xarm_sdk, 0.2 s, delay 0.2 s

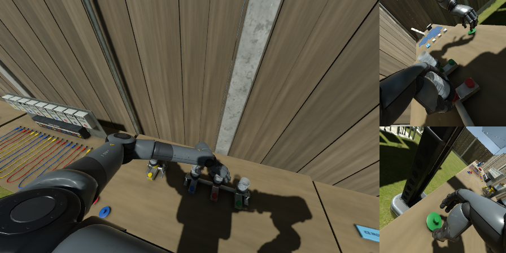R 163 -325 52, 1 0 -100, -20 98 0, 55, tips 17 11 124, 27 82 125, 6 82 125, -16 83 121. L 475 -34 113, -1 1 -100, 6 100 0, 53, tips 16 -14 123, 27 -83 125, 6 -84 124, -15 -77 121. Base. Camera 131 23 812, 70 21 -68, 29 -96 0
right.set_servo_cartesian([163.2, -325.0, 52.2, 179.9, 0.5, -168.4])
right.set_gripper_position(488)
right.move_thumb(16.6, 10.7, 123.6)
right.move_index(26.8, 82.3, 124.6)
right.move_middle(5.6, 82.3, 124.8)
right.move_ring(-15.8, 82.5, 121.1)
left.set_servo_cartesian([475.2, -33.9, 112.7, 179.7, -0.5, 176.8])
left.set_gripper_position(471)
left.move_thumb(16.2, -13.9, 123.4)
left.move_index(26.9, -83.2, 124.7)
left.move_middle(5.6, -84.0, 124.4)
left.move_ring(-15.3, -76.9, 121.1)
base.move(0.0, 0.0, 0.0)

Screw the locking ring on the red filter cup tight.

right.set_servo_cartesian([162.3, -324.6, 52.7, 179.9, 0.5, -168.4])
right.set_gripper_position(484)
right.move_thumb(16.7, 10.7, 123.6)
right.move_index(26.3, 82.0, 124.6)
right.move_middle(5.6, 82.2, 124.8)
right.move_ring(-15.9, 82.7, 121.2)
left.set_servo_cartesian([474.7, -33.4, 115.5, 180.4, -0.2, 130.1])
left.set_gripper_position(343)
left.move_thumb(18.1, -28.2, 121.5)
left.move_index(25.9, -71.6, 123.6)
left.move_middle(5.6, -78.0, 123.2)
left.move_ring(-15.5, -76.9, 121.0)
